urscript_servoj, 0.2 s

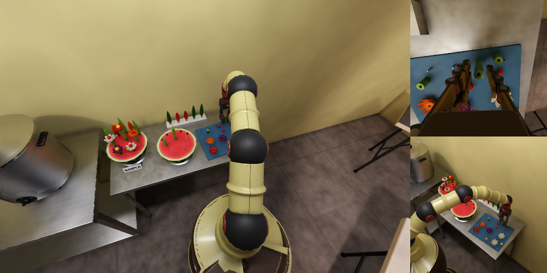R joints 39 52 20 59 0 49 -19, 616 -471 78, 0 0 -100, -34 -94 0, 30. Torso joints 299. Camera 39 140 983, 47 -36 -81, -60 -80 0
servoj([0.6779, 0.9130, 0.3425, 1.0216, 0.0008, 0.8534, -0.3277])
rq_move(197)
set_torso([0.299])

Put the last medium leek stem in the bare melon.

rq_move(255)
